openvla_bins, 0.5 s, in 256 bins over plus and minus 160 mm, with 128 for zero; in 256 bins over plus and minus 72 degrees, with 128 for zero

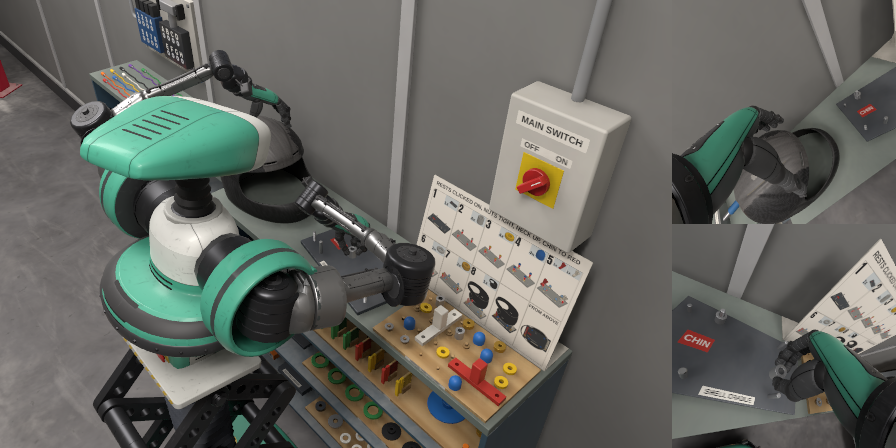R 43 65 1497, 2 79 61, 96 -19 22, 13, tips 16 32 124, 24 61 126, 6 59 125, -11 43 56, -22 42 51. L -182 -256 1585, -1 78 62, -86 31 -41, 96, tips 15 12 123, 21 -106 124, 4 -106 125, -13 -107 122, -28 -104 102. Base. Camera 1095, 0 -78 -62

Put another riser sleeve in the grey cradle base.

74 94 183 127 114 117 0 128 128 128 128 129 128 128 129 128 128 128 128 128 128 128 128 128 128 128 128 128 255 128 128 128 128 128 128 128 128 128 128 128 128 128 128 128 128 128 128
